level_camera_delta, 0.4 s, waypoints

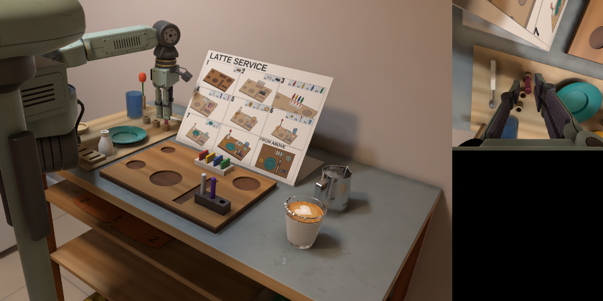R -166 473 1261, 0 100 0, -36 0 -93, 25. Base. Camera 546, 2 43 90, 100 -6 0

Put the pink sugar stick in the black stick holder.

R500500500500500500483
